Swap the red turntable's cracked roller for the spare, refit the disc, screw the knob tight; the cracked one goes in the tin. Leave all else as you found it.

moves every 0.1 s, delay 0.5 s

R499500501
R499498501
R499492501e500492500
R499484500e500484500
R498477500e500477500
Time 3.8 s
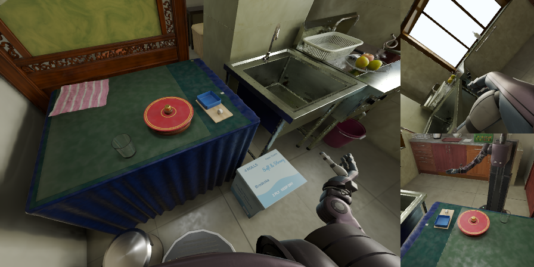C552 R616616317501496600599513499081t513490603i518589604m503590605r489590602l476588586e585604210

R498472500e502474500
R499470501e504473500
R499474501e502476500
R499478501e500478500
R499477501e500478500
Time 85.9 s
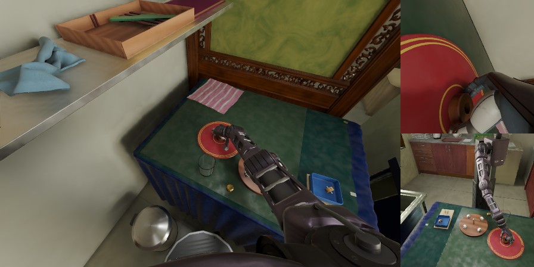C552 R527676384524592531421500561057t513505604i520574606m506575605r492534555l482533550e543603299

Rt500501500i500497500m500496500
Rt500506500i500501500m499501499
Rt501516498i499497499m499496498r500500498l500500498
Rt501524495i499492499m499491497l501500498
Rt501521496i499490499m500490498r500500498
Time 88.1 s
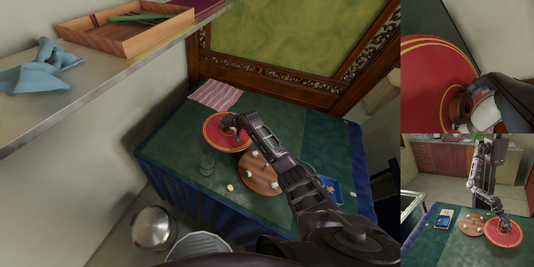C552 R538648372524592532420500560041t513513605i520566605m505566605r492535547l482535543e572607284

R540500455e539474458
R540499456499498500500e536468460
R537502458
R534508462500498500500
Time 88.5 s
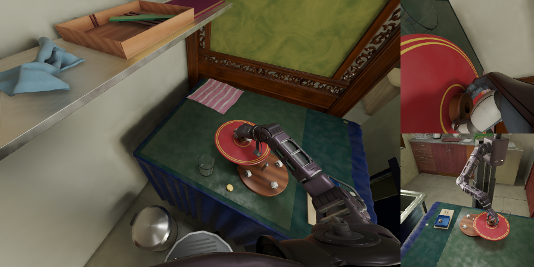C552 R555647353523592532418500558041t513513605i520566605m505566605r491536547l482535543e589603268

R524511472
R512507486
hold
hold
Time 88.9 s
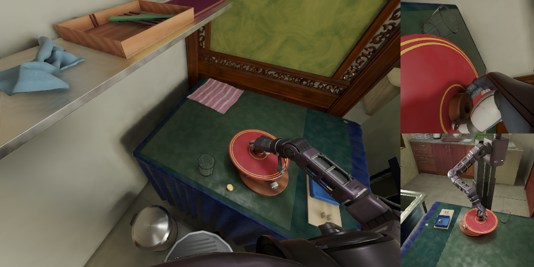C552 R570648337522592532417500556041t513513605i520566605m505566605r491536547l482535543e602592253

R499499501
hold
R499500499
R499504499
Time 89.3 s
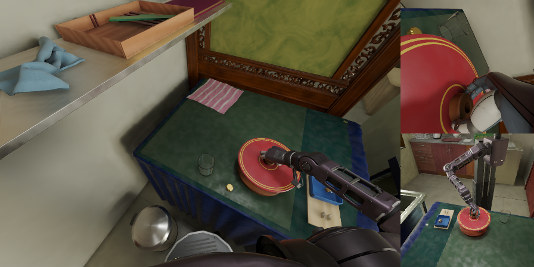C552 R575651331521592533417499555041t513513605i520566605m505566605r491536547l482535543e606585248

R499509498499500500500
R499513499
R499515499
R498515500
R498514500
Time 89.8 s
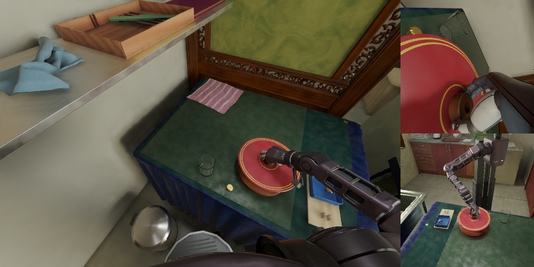C552 R575651331521592533417500555041t513513605i520566605m505566605r491536547l482535543e606586248

R498515499
R499513499
R499509499
R499503500
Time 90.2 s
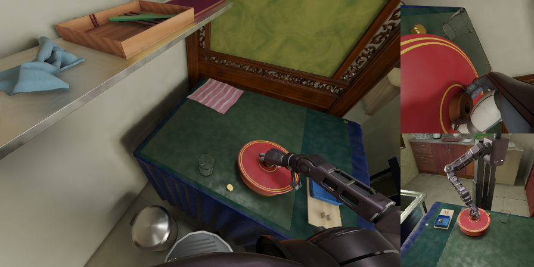C552 R575657331521592532417500555041t513513605i520566605m505567605r491536547l482535543e605589248

hold
hold
Rt501521495i499490499m500489497
Rt500509499i499496500m500495499
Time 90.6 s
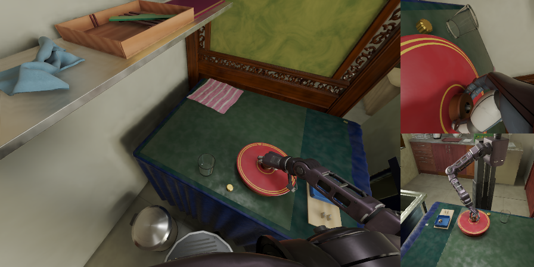C552 R575662331521592532417500555041t513513605i520566605m505567605r491536547l482535543e603592248

R499499500t500499500i500501500m500501500
R499496500t500497500i500503500m500503500
R499486500t500496500i500505500m500505500
R497475499t500493500i500507500m500507500r500499503l500499503
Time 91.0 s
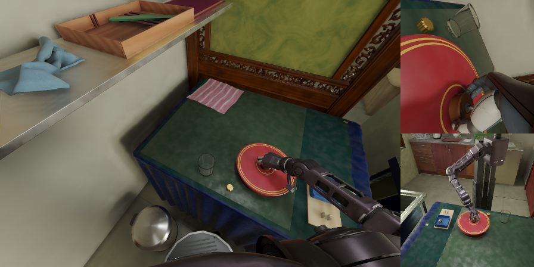C552 R575662331521592532417500555041t513513605i520566605m505567605r491536547l482535543e603592249

R487469494497496501500t500495500i500504500m500504500
R474470488493492502500i500501500m500501500r500499506l501498505
R460480482490490503500r500499504l500500503
R451491478490489504500r500500503l500500502
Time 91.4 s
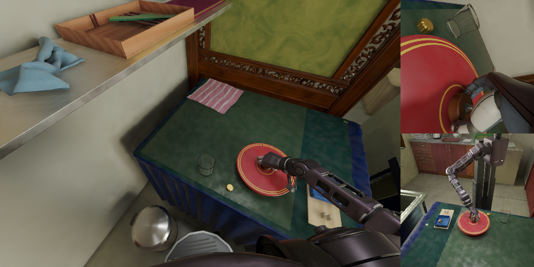C552 R575660331521592532417500555048t513510605i520570605m505570605r491536547l482535543e603591248

R446498475490489505500t500501500r500500502l500500501
R446499475490489505500
R446500475489489504500l501500501
R447504476489489504500r500500501e482527509
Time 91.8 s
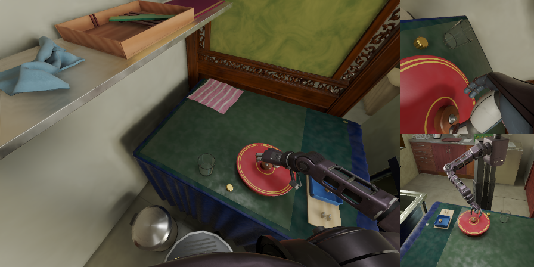C552 R567650327517595527412502548056t513505605i520573605m505573606r491534552l482533547e607584250

R455516480489489504500e478530509
R466531485490489505500l500500501e476530508
R480544491491491504500r500499501
R491547497493493503500
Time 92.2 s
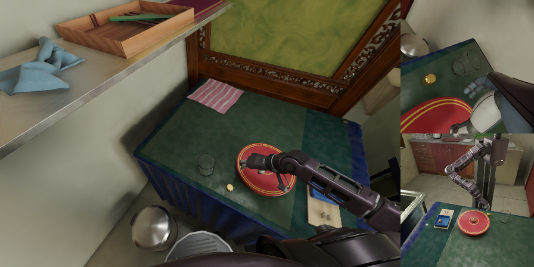C552 R547650317508598516406503535055t513506605i520573605m505573606r491534554l482533549e603590253

R498532499l500499500
R500513500
R500502500
hold
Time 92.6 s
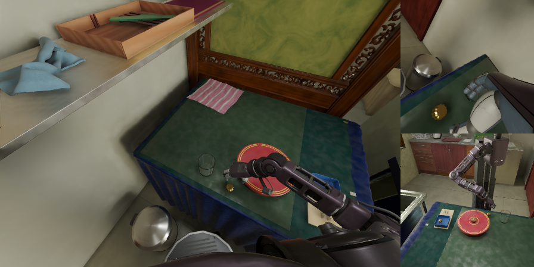C552 R532663310501600502402501520055t513506605i520573605m505573606r491534555l482533550e595602256

hold
R499509501t500504500i500496500m500495500
R500519501
R500525501t500504500i500496500m500495500
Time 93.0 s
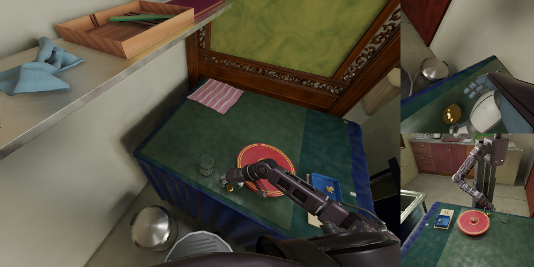C552 R532668310500600500402500518055t513506605i520573605m505573606r491533556l482533550e591605257

R500523500501500500500t500504500i500495500m500496500
R499514500t500499500i500499500m500499500
R499506500t500506500i500497500m500496499r500500499
R499501500500500500500t500502500m500499500r500501500
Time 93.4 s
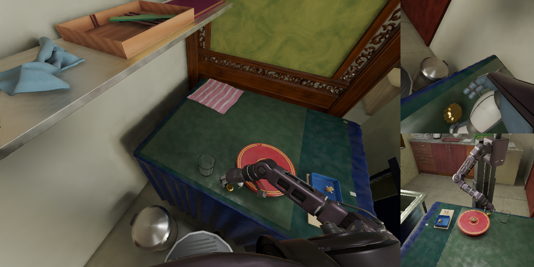C552 R533673311500600500402500518048t513509605i520570605m505569606r491533556l482532550e590607257

Rt500508499i500495499m500495499r500500499
Rt500500499i500499500m500501500r500500501
Rt500510500i500490500m500495500
R499499499t500503500i500496500
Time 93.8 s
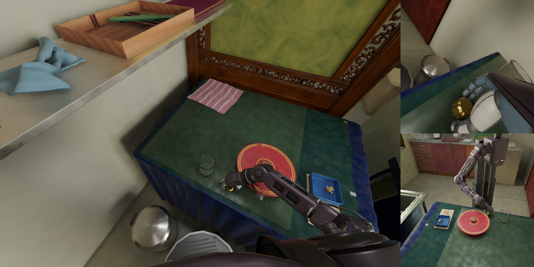C552 R533678311500600501402500518043t513511605i520567605m505566605r491533556l482532550e587609257

Rt500503500i500495500m500495500
Rt500498500i500499500m500495500
Rm500495500r500500499
Rt501508499i499496499m500498499
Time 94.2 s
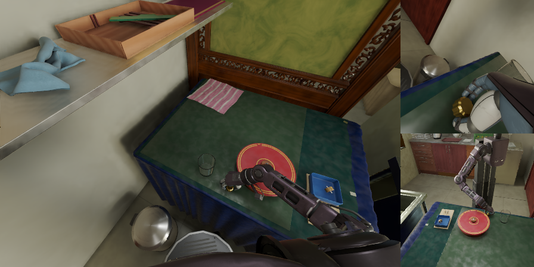C552 R533678311500600500402500518030t513518604i520560606m505562605r491534556l482532550e587609257

Rt501517496i499493498m500496498r500500497l501501498
Rt501517496
Ri499492498m500493498r500500497l501501498
Rl501500498
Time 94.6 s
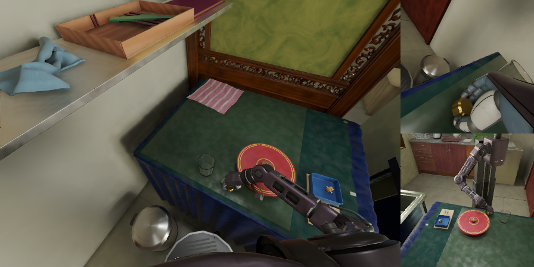C552 R533678311500600500402500518029t513517605i520558605m505557606r491534556l482532550e587609257

R499493500r500500498l500500498
R499481500500499500500r500500498l500500498
R499465500
R499451500500498500500r500500498l500501498
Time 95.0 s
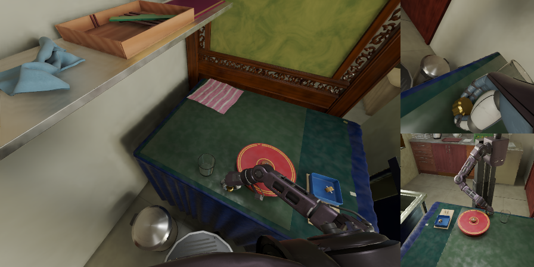C552 R533678311500600500402500518025t513520604i520558605m505558605r492534553l482534547e587609257

R503445502500498500500t502517496i499491498m500492497r500500498
R511446506500497500500t502519495i499490498m499491497r500501498l500501498
R524458512499497500500t502521494i499489497m499490496
R538475519499496500500t502520494i498489497r500501499
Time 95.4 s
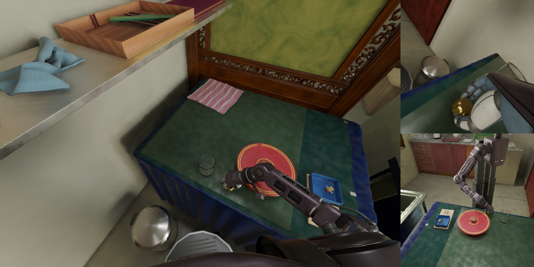C552 R532669311500600501401500517025t512520604i520558605m505558605r492533551l482534545e590606257

R548489525500496500500r500501499
R552497527500496500500
R552499526500497500500
R552500526500497500500
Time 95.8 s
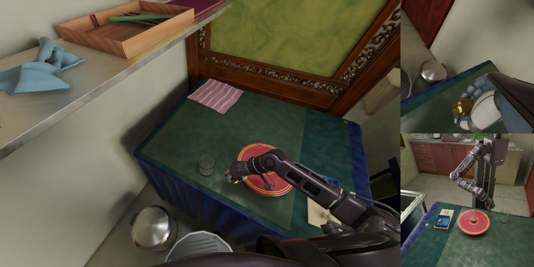C552 R537652313500600501401500514025t513521604i521558605m505558605r492534548l482535543e598596260

R549503524500497500500e498492519
R545508523500496500500e496490525
R535509518e496491523
R518506509
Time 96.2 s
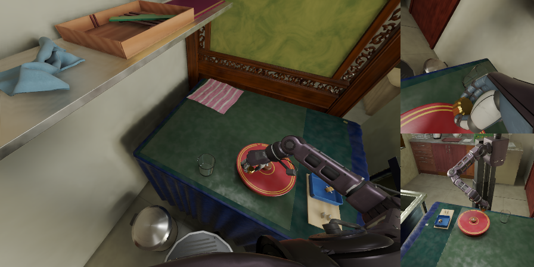C552 R556649323500600500400500509025t513521604i520557605m504558605r492535548l482535543e601591263

hold
hold
hold
R499499500500500499500
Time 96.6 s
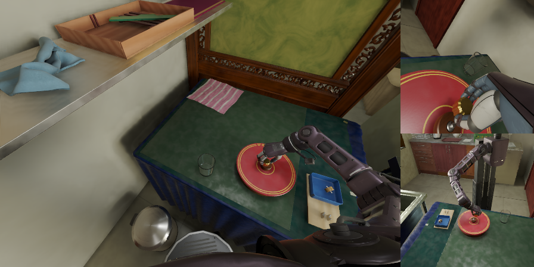C552 R574651331499600500400499504025t513521604i520557605m504558605r492535548l482535543e599588271

hold
R499501500
R499504498
R499505498500499500500
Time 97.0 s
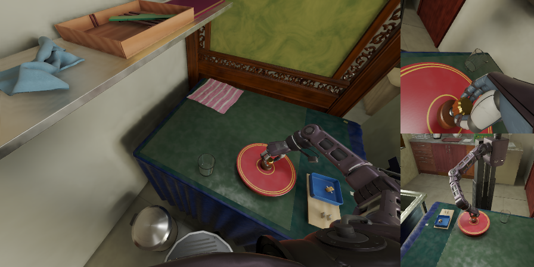C552 R575652332499600500400499504025t513521604i520557605m504558605r492535548l482535543e599587272

R499505499500498500500
R499504500500494500500e496499507
R499505499500489500500e495497512
R499504499500486500500e493497515
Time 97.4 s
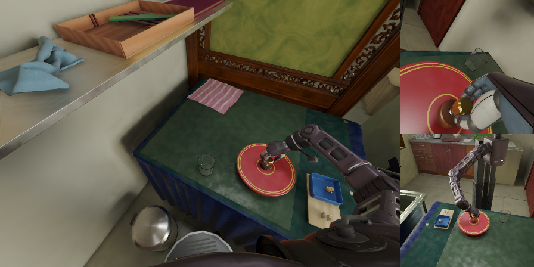C552 R576653332500600500400500504025t513521604i520557605m504558605r492535548l482535543e599588272

R499504500500484500500e491498516
R499503500500487500500e492499514
hold
Rt500520494m501491497r500501499
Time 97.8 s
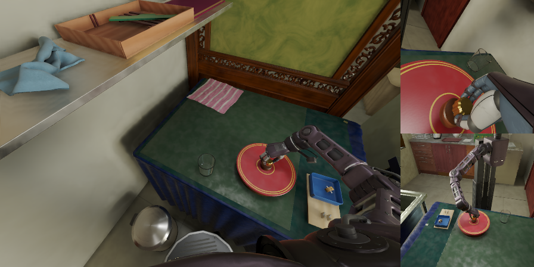C552 R576655332500600500400500496025t513521604i520557605m504558605r492535548l482535543e597588274

hold
hold
R499500499500522499500e514492484
R499500499500544498500
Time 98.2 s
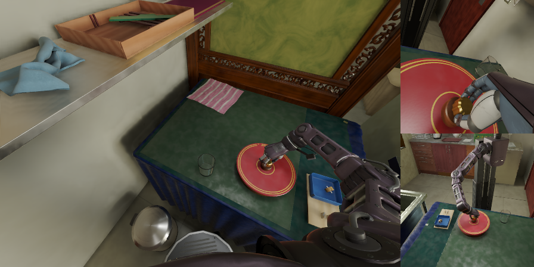C552 R576657332499600500402499480024t513521604i520558605m504557605r492535548l482535543e595587279

R500500499500559499500
R500500500501559500500
R500500500501549500500
R499500500501538500500
R500501500500530500500t504520494
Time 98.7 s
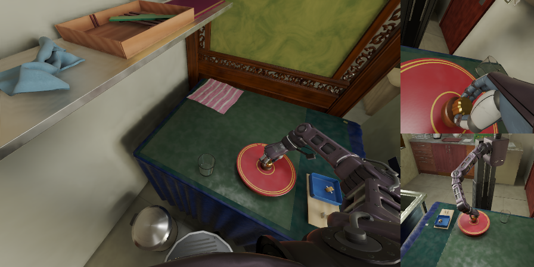C552 R576657332501600500400501506025t512521604i520557605m506558605r492536547l482535543e600585274

R500501500500528500500
R500500500500527500500
R499500499500525500500e502494499
R499501499500524500500
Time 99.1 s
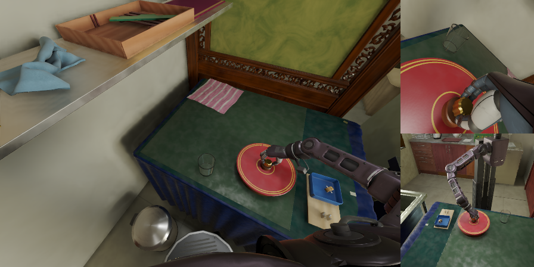C552 R576657332501600500422501562025t511521604i520557605m506558605r492536547l482535543e607577265

R498501500500524500500
R499500500500525500500
R499501500500532500500
R499501500500545500500
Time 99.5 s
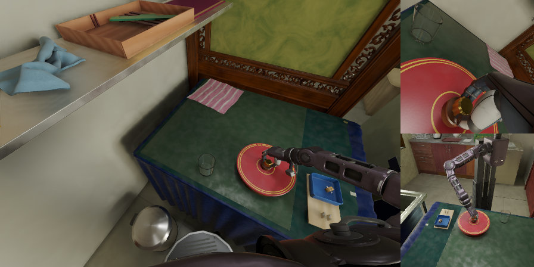C552 R576656332501600500449501586025t513521604i520558605m506558605r492536547l482535543e609573263

R499500500500556500500e486537495
R499500500500561499500
R499500500500553499500
R499500500500535499500
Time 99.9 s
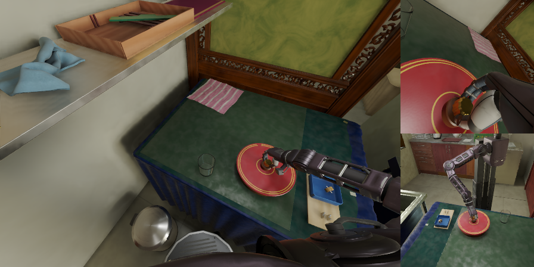C552 R576657332500600499485501599025t512521604i520557605m506558605r492536547l482535543e608577260

R499500500500521500500
R498500501500514500500e494503510
R497500501500513500500e501487522
R495500502500512500500e506470535
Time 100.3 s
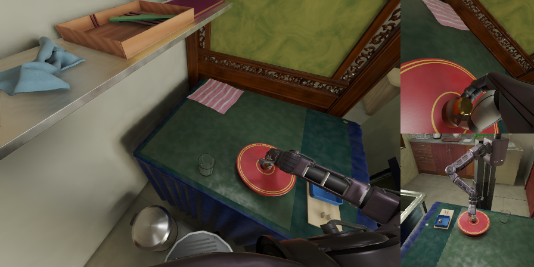C552 R576656332500600499555501583025t512521604i520557605m506558605r492536547l482535543e601592260

R497501501499512500500e506462540
R499500500499513501500t506520494m499490497e502462538
R499500499499514501500e498467534
R499501499499515501500e493470534
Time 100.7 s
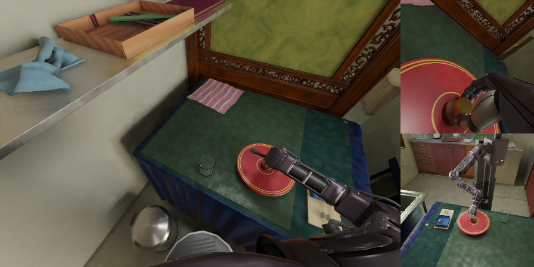C552 R575657332500600500572500569025t512521604i520557605m506558605r492536547l482535543e598594264

R499501499499519500500e487470538
R500500500499524500500e482473538
R500500500499527500500e479478535
R500500500499529500500e479484529
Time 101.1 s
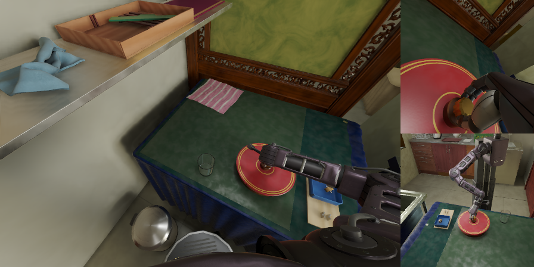C552 R575657332500600500583500556024t511521604i520557605m505558605r492536547l482535543e599581278

R500500500499538500500e475487529
R500500500500549500500e472491528
R499500500500541500500e478494521
R499500500500521500500
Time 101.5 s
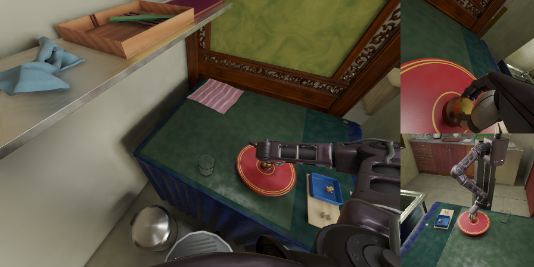C552 R576657332499600500596501527024t513521604i520557605m505557605r492536547l482535543e593571292

hold
hold
R499500500499498500500t503518495i499491498m500493498
R499500500499497500500t501508498i499496499m500497499
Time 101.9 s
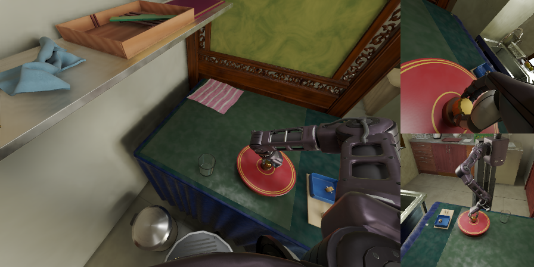C552 R576657332500600500598501479024t513520604i520557605m505557605r492536547l482535543e585567301

R499500500500496500500t500499500i500501500m500501500
R499500500500492501500t500497500i500503500m500503500
R499500500500475501500t500496500i500505500m500504500
R499500500500457500500t500495500i500506500m500506500r500500502l500500502e513491491
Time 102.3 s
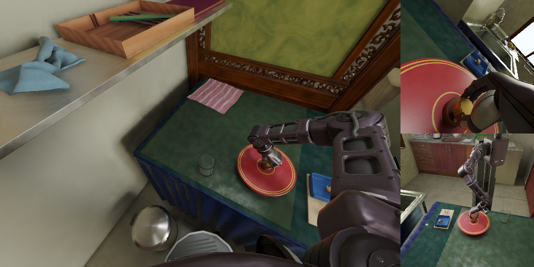C552 R576656332500600500595500470024t513520604i520557605m505557605r492536547l482535543e584566302

R498500499500446500500t500497500i500504500m501504500r500499503l500499503
R498500498500443500500r500498506l500498505e529500472
R498500498500443501500r500499504e537509458
R500499499500443500500t500501500r500500503l500500502e537509453
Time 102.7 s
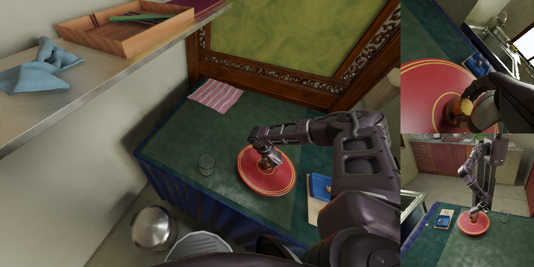C552 R576657332499600500598501478030t512517604i520559605m504560605r492536547l482535543e585566301

R501499500501443500500r500500502l501500501
R500499500501443500500l501500501e525496462
R499499499501443500500r500500502
R500499499500442500500l500500502
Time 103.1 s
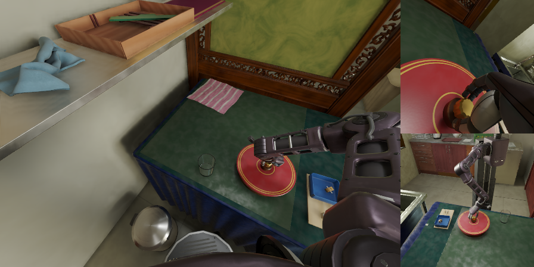C552 R576657332500600499589501546038t512514604i520564605m505564605r492534551l482533547e595565292

R500500499500442501500r500500501
R500499501500443501500l500500501
R500499501501443501500
R499498503501443501500e489492522
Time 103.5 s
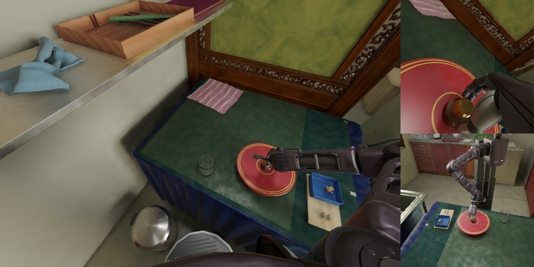C552 R575657332501600499523501597037t512515604i520564605m505564605r492534554l482533549e604565278

R499498502500443500500e488503520
R499500498499443499500e488516517
R500500498499444500500e484520519
R500500498499444500500
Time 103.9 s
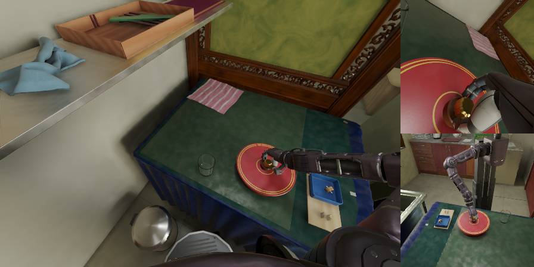C552 R575657332501600500448501586037t512515604i520564605m505564605r492534555l482533550e605560277

R499499499499444500500
R497500499499444500500
R497499499500443500500
R498499499500443500500
